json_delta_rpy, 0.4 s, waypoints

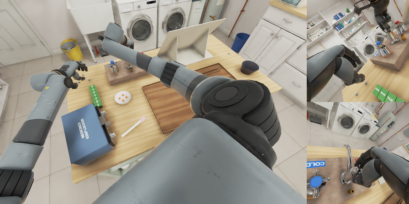R 730 -357 141, 1 2 -100, 52 -85 -1, 26, tips 16 25 123, 25 68 124, 6 67 123, -14 43 57. L 745 -79 147, 33 -33 -89, -62 63 -47, 32, tips 17 -23 124, 26 -71 125, 6 -71 124, -15 -71 121. Base. Head -40 57. Camera 105 -46 634, 42 -36 -83, -65 -76 0

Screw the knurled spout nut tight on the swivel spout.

{"right": {"position": {"x": -0.7, "y": 0.1, "z": 1.3}, "rotation": {"roll": -0.8, "pitch": -0.5, "yaw": 48.7}, "grip": 0.33, "thumb": {"thumb_x": -0.1, "thumb_y": -3.2, "thumb_z": 0.0}, "index": {"index_x": -0.1, "index_y": 2.5, "index_z": 0.1}, "middle": {"middle_x": 0.0, "middle_y": 2.4, "middle_z": 1.0}, "ring": {"ring_x": 0.0, "ring_y": -1.0, "ring_z": 4.0}}, "left": {"position": {"x": -0.4, "y": 0.1, "z": 0.5}, "thumb": {"thumb_x": 0.1, "thumb_y": 0.3, "thumb_z": 0.0}, "index": {"index_x": -0.2, "index_y": -0.1, "index_z": 0.0}, "middle": {"middle_x": 0.0, "middle_y": 0.7, "middle_z": 0.2}, "ring": {"ring_x": -0.4, "ring_y": 0.1, "ring_z": 0.0}}, "base": {"forward": 0.0, "left": -0.1, "turn_left": 0.0}}
